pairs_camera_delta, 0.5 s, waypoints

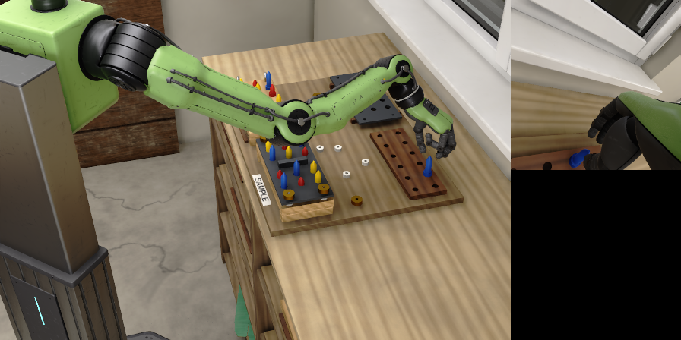R 410 -47 1625, 4 80 60, 91 22 -35, 23, tips 15 28 124, 24 66 126, 6 66 125, -10 40 66. Base. Camera 1060, -4 -80 -60

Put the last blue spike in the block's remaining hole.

position x=-1 y=+28 z=+21 rotation rx=+0.0 ry=-1.5 rz=-1.1 grip=-1 thumb thumb_x=+0 thumb_y=+1 thumb_z=+0 index index_x=+0 index_y=+1 index_z=+0 ring ring_x=+0 ring_y=+0 ring_z=+0 | base forward=+0 left=+0 turn_left=+0.0
